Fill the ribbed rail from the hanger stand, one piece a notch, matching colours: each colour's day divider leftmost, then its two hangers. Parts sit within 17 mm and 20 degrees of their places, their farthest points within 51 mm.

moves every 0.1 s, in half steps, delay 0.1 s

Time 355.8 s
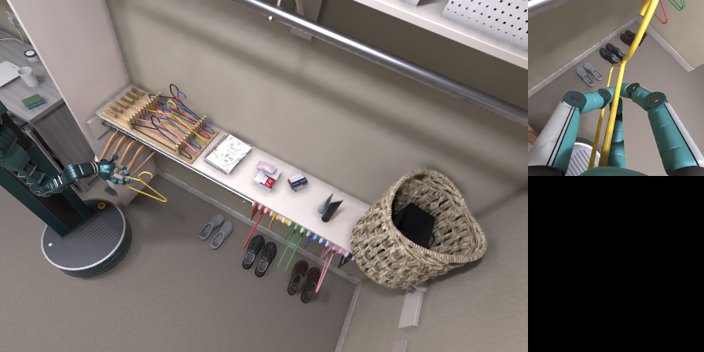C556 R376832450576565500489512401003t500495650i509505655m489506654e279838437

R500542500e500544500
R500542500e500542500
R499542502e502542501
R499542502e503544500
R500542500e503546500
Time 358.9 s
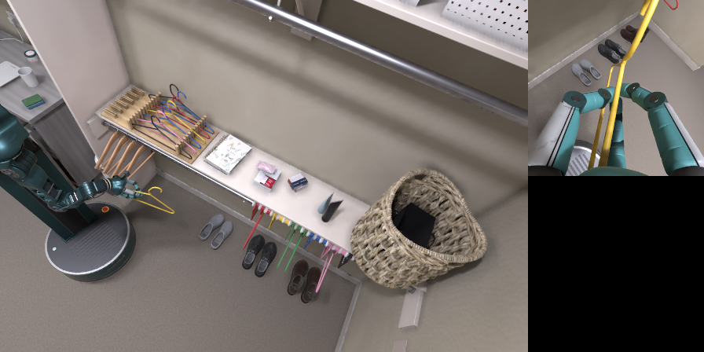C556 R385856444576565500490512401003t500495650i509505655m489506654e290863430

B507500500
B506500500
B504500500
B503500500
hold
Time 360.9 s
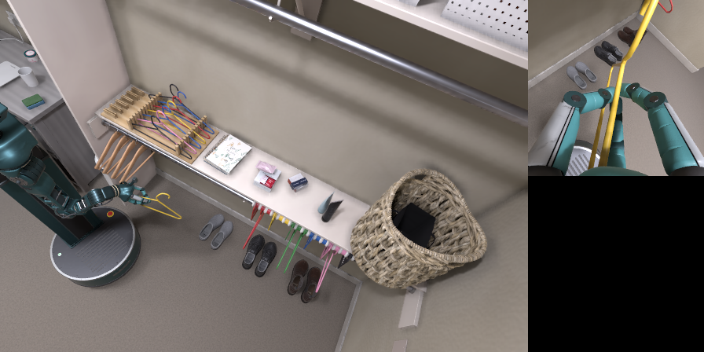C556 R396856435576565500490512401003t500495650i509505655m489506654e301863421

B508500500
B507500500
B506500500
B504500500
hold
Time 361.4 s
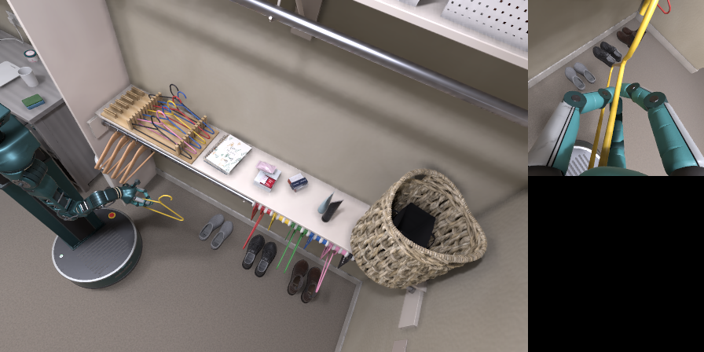C556 R399856433576565500490512401003t500495650i509505655m489506654e304863419

hold
B501500500
B503500500
B504500501
B505500501
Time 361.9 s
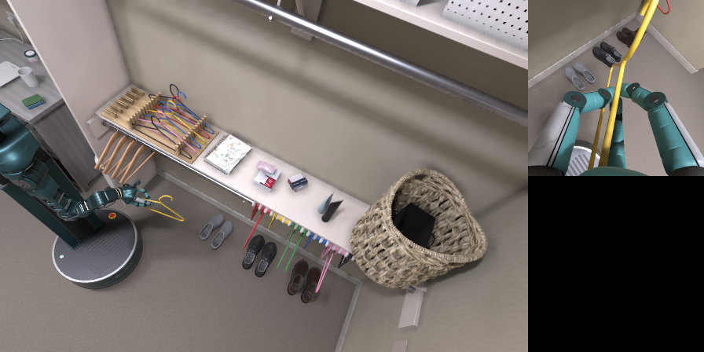C556 R400856433576565500490512401003t500495650i509505655m489506654e305863418

B507500501
B509500500
B509500500
B510500500
B510500500
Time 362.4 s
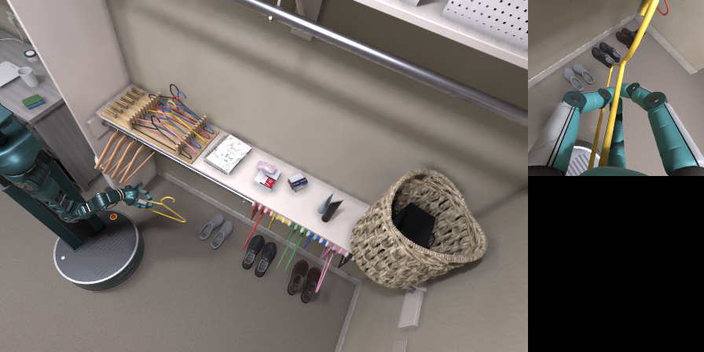C556 R403856430576565500490512401003t500495650i509505655m489506654e308863416

B511500501
B511500501
B511500501
B510500500
B509500500
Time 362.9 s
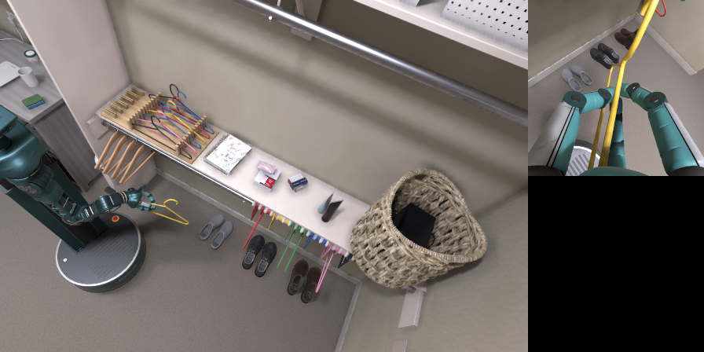C556 R407856427576565500491512401003t500495650i509505655m489506654e312863413

B509500500
B508500500
B506500500
B505500501
hold
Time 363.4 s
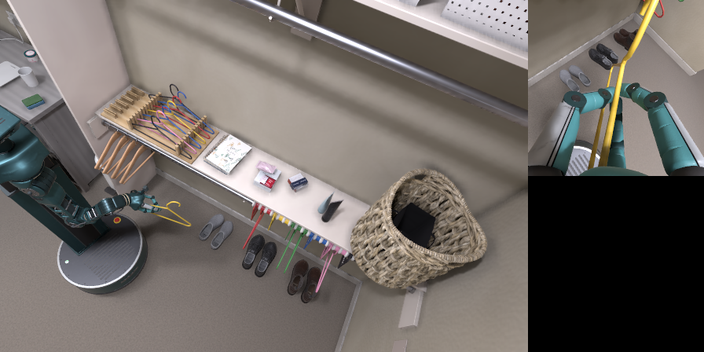C556 R411856424576565501491512401003t500495650i509505655m489506654e315863410

B502500500
hold
B502500500
B503500500
B505500500
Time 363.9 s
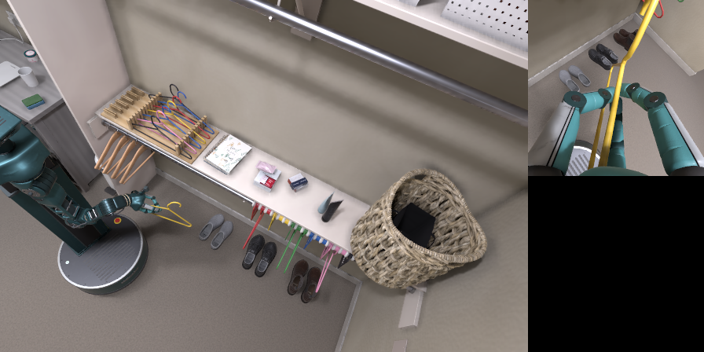C556 R412856424576565501491512401003t500495650i509505655m489506654e316863409

B506500500
B507500501
B508500501
B510500501
B511500500
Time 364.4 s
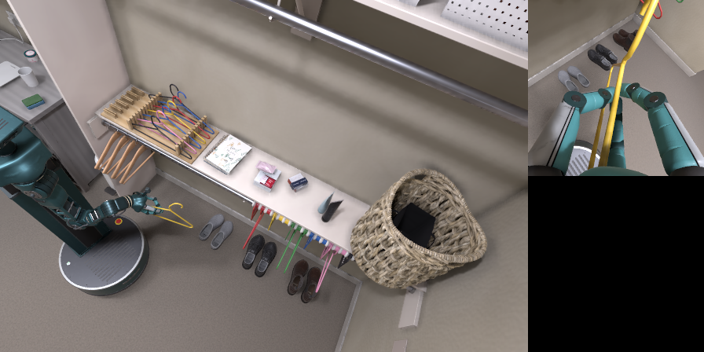C556 R414856422576565501491512401003t500495650i509505655m489506654e319863407

B511500500
B510500500
B510500501
B510500501
B510500501
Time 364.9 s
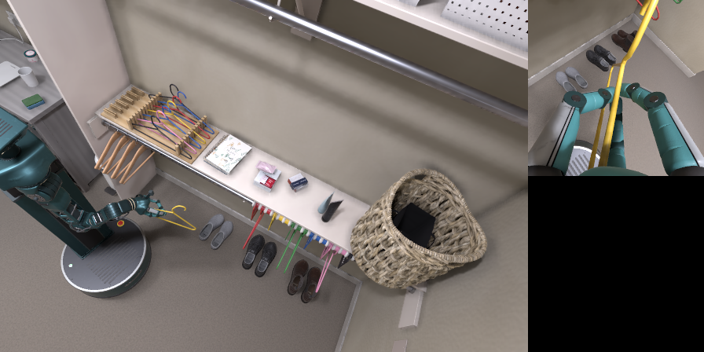C556 R418856419576565501491512401003t500495650i509505655m489506654e323863404

B510500500
B509500500
B507500500
B506500500
B505500500
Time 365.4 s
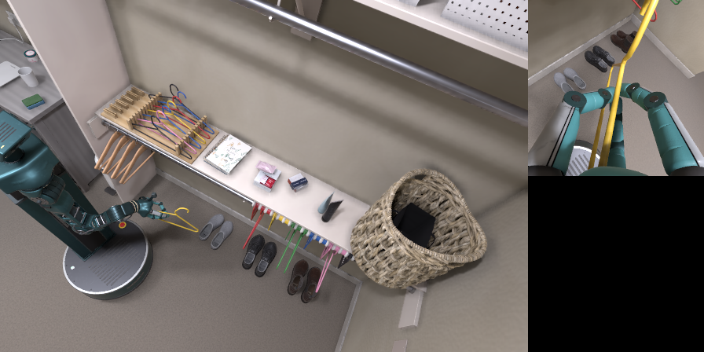C556 R422856416576565501491512401003t500495650i509505655m489506654e327863401

hold
hold
B501500500
B502500500
B504500500
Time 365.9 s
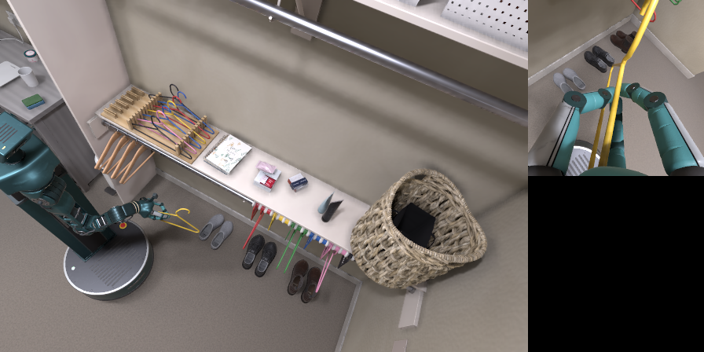C556 R423856416576565501491512401003t500495650i509505655m489506654e328863400

B505500500
B507500501
B508500501
B509500501
B509500500
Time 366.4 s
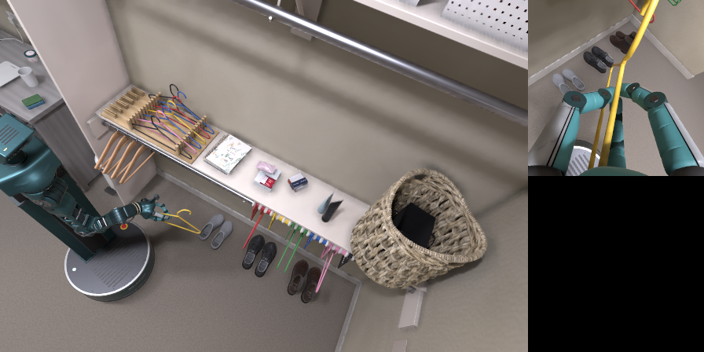C556 R425856414576565501491512401003t500495650i509505655m489506654e330863399

B510500500
B511500500
B511500501
B511500501
B510500501
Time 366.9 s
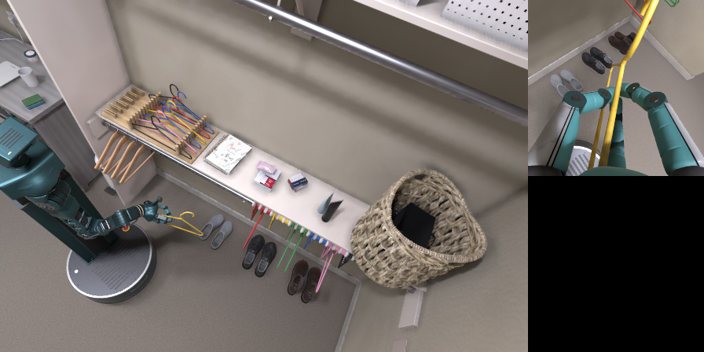C556 R430856411576565501491512401003t500495650i509505655m489506654e335863396

B510500500
B509500500
B507500500
B506500500
B505500500
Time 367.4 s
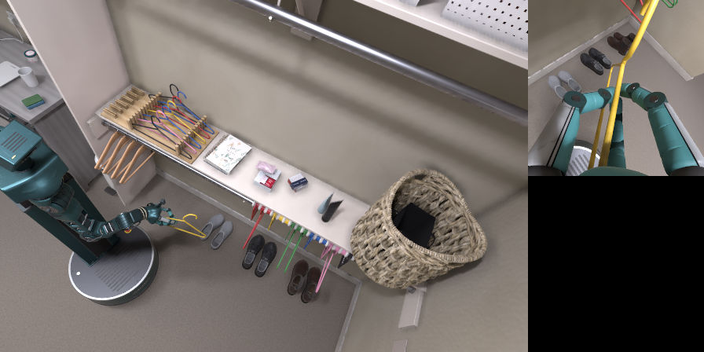C556 R434856408576565501492512401003t500495650i509505655m489506654e338863393

hold
B501500500
B501500500
B502500500
B503500500
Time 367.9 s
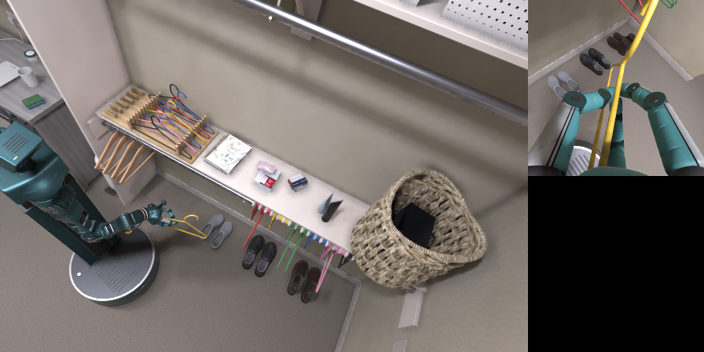C556 R435856407576565501492512401003t500495650i509505655m489506654e340863392

B505500501
B507500501
B508500501
B509500500
B509500500
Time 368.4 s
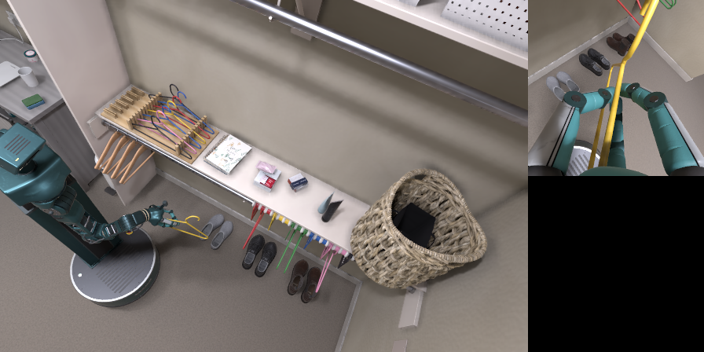C556 R437856406576565501492512401003t500495650i509505655m489506654e342863390

B510500500
B510500501
B511500501
B511500501
B511500500
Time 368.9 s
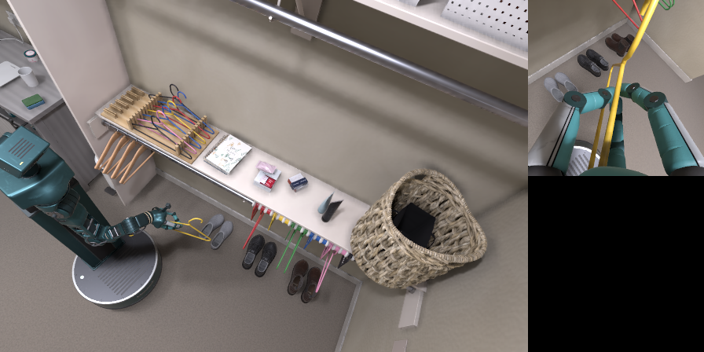C556 R441856403576565501492512401003t500495650i509505655m489506654e346863387

B510500500
B509500500
B508500500
B507500500
B506500500
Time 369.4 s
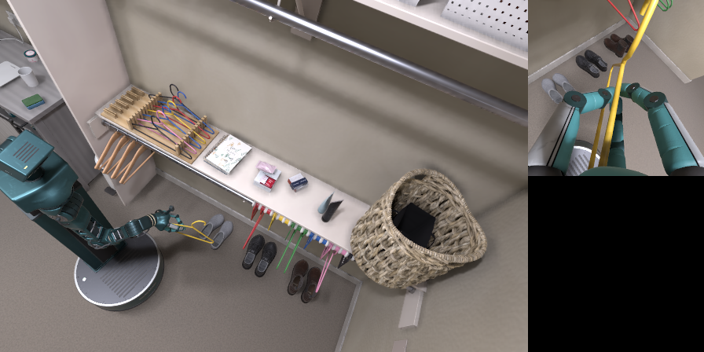C556 R445856400576565502492512401003t500495650i509505655m489506654e350863384

B504500501
B502500500
hold
B501500500
B503500500
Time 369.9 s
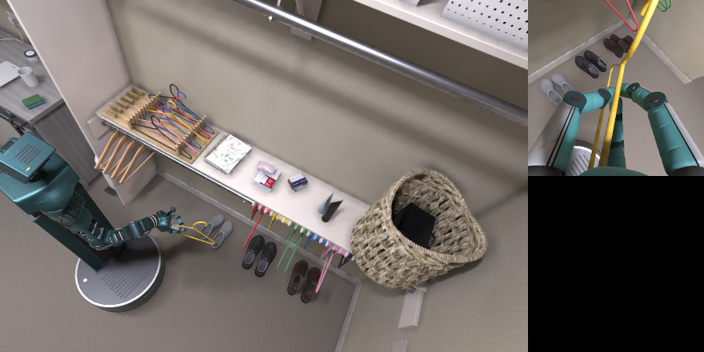C556 R447856399576565502492512401003t500495650i509505655m489506654e351863383

B504500500
B505500500
B507500501
B509500501
B509500501
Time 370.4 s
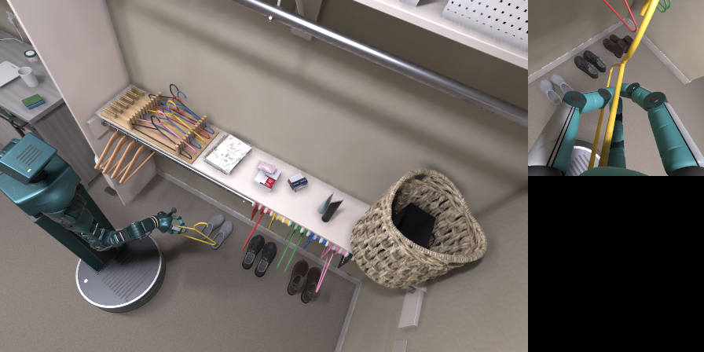C556 R448856398576565502492512401003t500495650i509505655m489506654e353863382

B509500500
B510500500
B511500500
B511500501
B511500501
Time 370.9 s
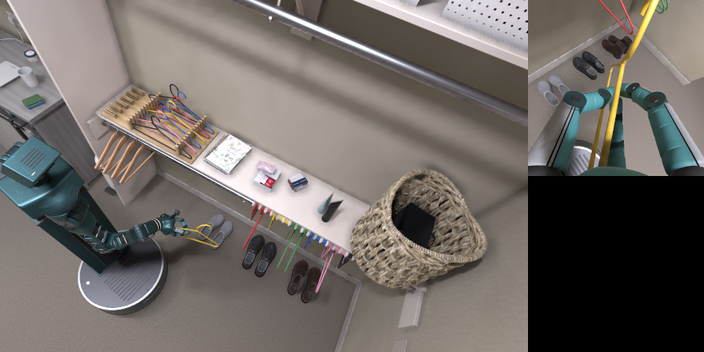C556 R452856395576565502492512401003t500495650i509505655m489506654e357863379

B511500501
B510500500
B509500500
B507500500
B506500500
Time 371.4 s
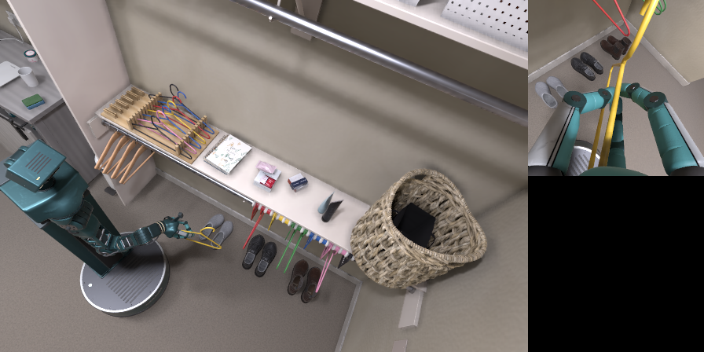C556 R457856392576565502493512401003t500495650i509505655m489506654e362863376

B505500500
B504500500
hold
B501500500
B502500500
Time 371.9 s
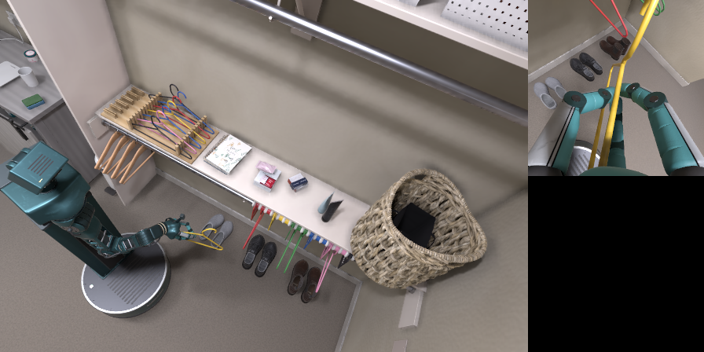C556 R459856391576565502493512401003t500495650i509505655m489506654e364863374

B503500500
B504500501
B506500501
B508500501
B509500500
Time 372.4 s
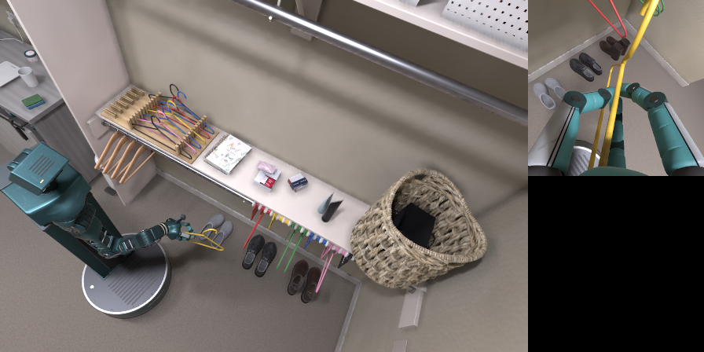C556 R460856390576565502493512401003t500495650i509505655m489506654e365863373

B509500500
B510500500
B510500501
B511500501
B511500501
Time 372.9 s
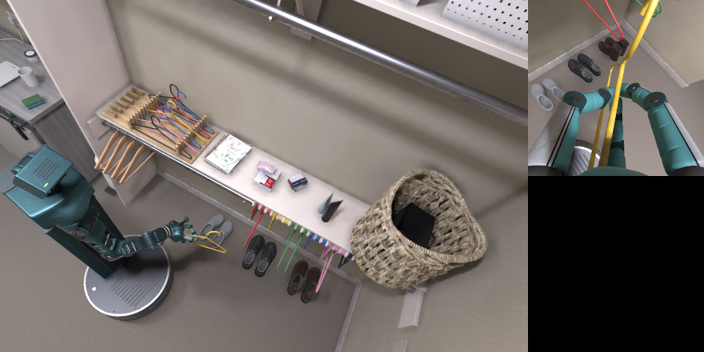C556 R464856387576565502493512401003t500495650i509505655m489506654e369863370

B511500500
B510500500
B509500500
B508500500
B506500500
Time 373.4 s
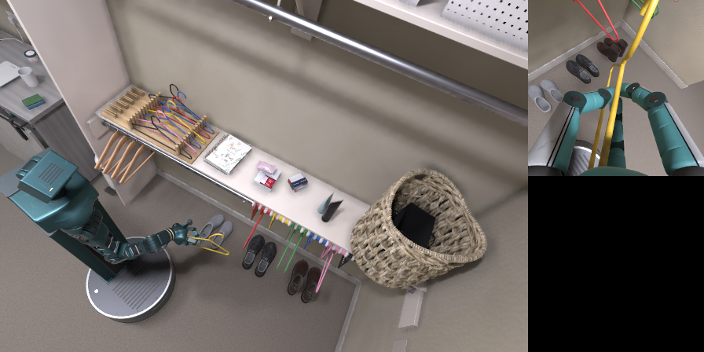C556 R468856384576565502493512401003t500495650i509505655m489506654e373863367

B505500500
B504500501
hold
hold
hold
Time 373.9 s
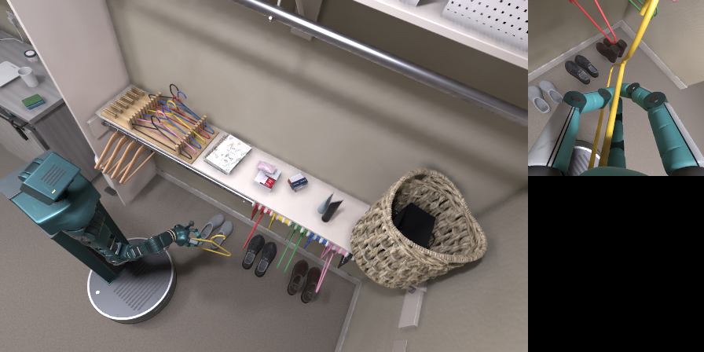C556 R470856383576565502493512401003t500495650i509505655m489506654e375863366

B501500500
B502500500
B503500500
B503500500
B503500500
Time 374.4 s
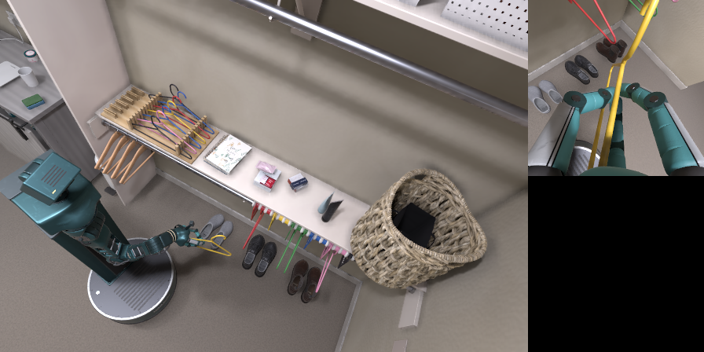C556 R471856383576565502493512401003t500495650i509505655m489506654e376863366

B503500500
B504500500
B505500500
B506500500
B506500500
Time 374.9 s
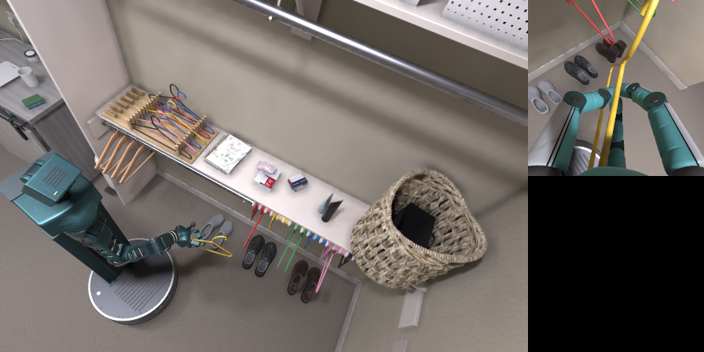C556 R472856381576565502493512401003t500495650i509505655m489506654e377863364

B506500500
B507500500
B508500501
B508500501
B508500501
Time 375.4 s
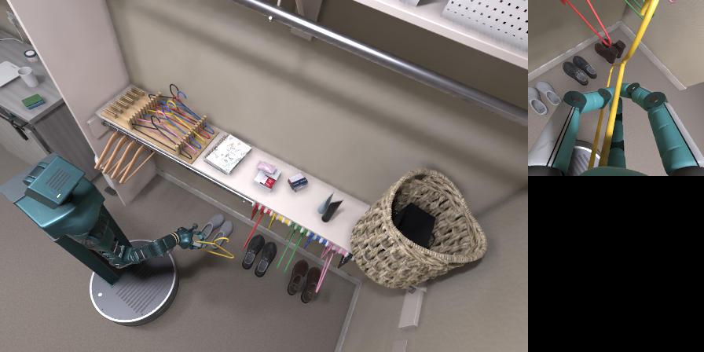C556 R475856380576565502493512401003t500495650i509505655m489506654e380863362

B509500500
B510500500
B510500500
B510500500
B511500501
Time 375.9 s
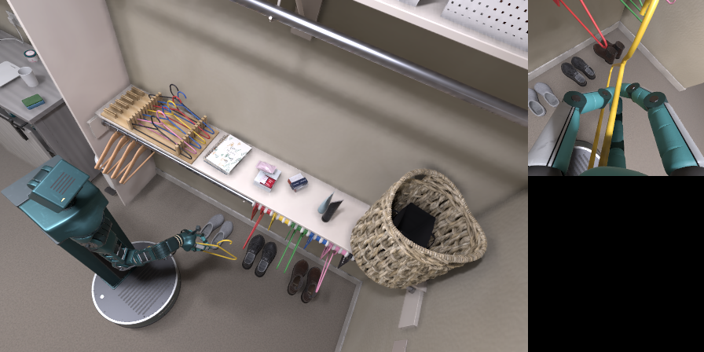C556 R479856377576565503493512401003t500495650i509505655m489506654e384863360

B511500501
B512500501
B512500500
B513500500
B513500501
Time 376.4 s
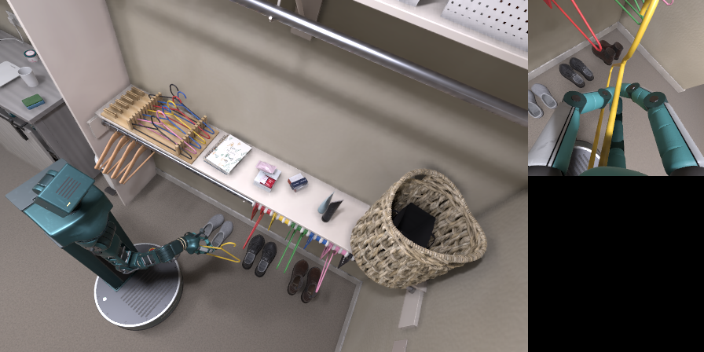C556 R483856374576565503494512401003t500495650i509505655m489506654e389863356

B513500501
B514500501
B514500500
B515500500
B515500501
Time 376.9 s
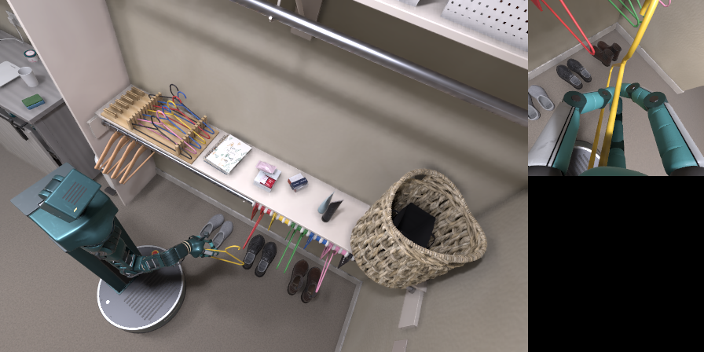C556 R489856370576565503494512401003t500495650i509505655m489506654e394863352

B515500501
B515500501
B516500501
B517500501
B517500501
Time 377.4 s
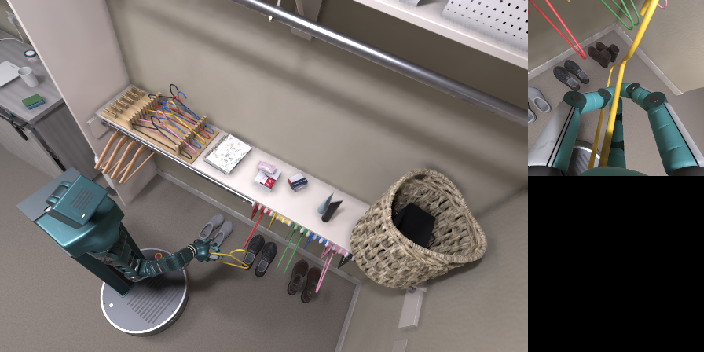C556 R496856366576565503494512401003t500495650i509505655m489506654e401863348

B517500500
B517500500
B517500501
B517500501
B518500501
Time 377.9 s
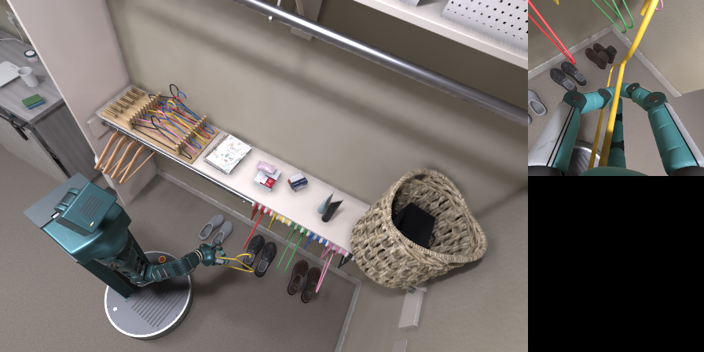C556 R503856361576565503494512401003t500495650i509505655m489506654e408863343

B518500501
B518500501
B518500501
B518500501
B518500501
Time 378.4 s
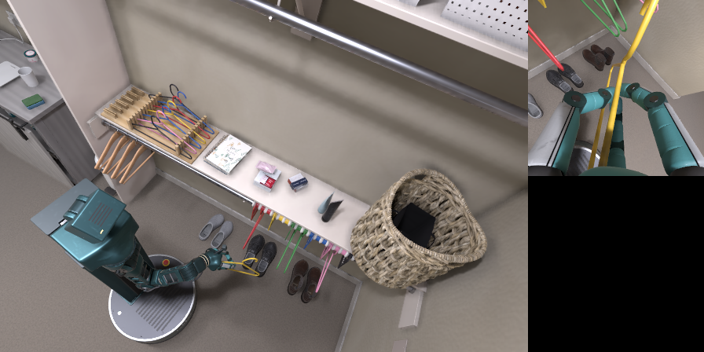C556 R510856356576565503495512401003t500495650i509505655m489506654e416863337

B519500501
B519500501
B519500501
B519500500
B519500500
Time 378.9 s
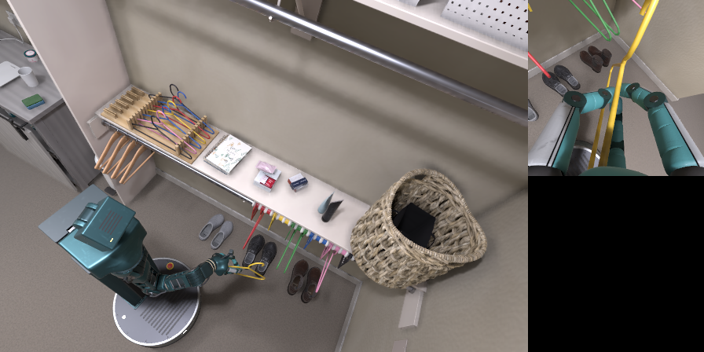C556 R518856351576565504495512401003t500495650i509505655m489506654e423863332

B519500501
B519500501
B519500501
B519500501
B519500501
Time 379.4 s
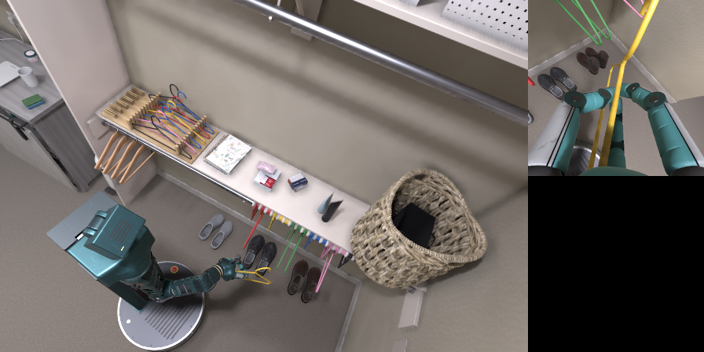C556 R526856345576565504495512401003t500495650i509505655m489506654e432863326

B519500501
B518500501
B518500501
B519500501
B519500501
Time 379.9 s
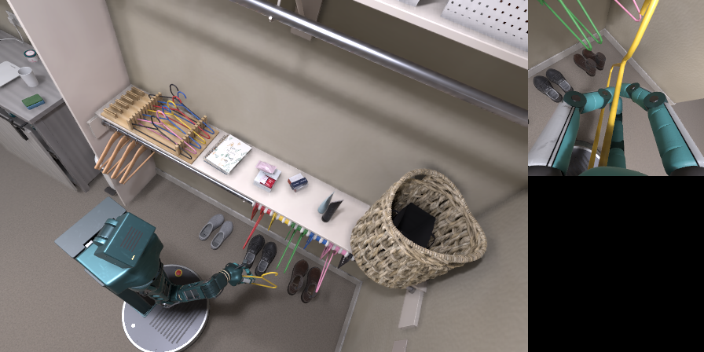C556 R533856340576565504495512401003t500495650i509505655m489506654e440863321

B518500501
B518500501
B518500500
B518500500
B518500501
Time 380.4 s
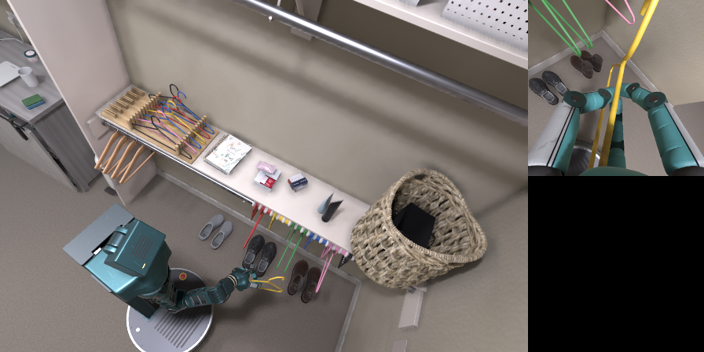C556 R542856335576565504496512401003t500495650i509505655m489506654e447863315

B518500501
B517500501
B516500501
B516500501
B516500501
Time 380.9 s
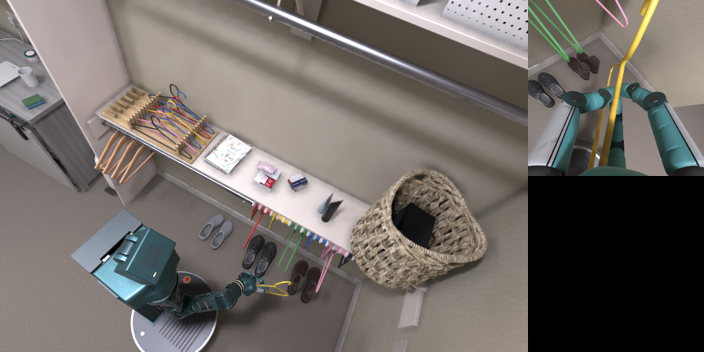C556 R549856330576565505496512401003t500495650i509505655m489506654e455863310

B517500500
B516500500
B516500501
B515500501
B515500501
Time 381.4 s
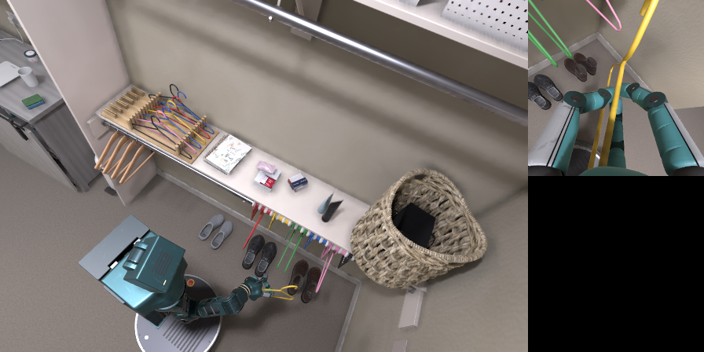C556 R556856326576565505496512401003t500495650i509505655m489506654e462863306

B514500500
B514500501
B514500501
B513500501
B513500500
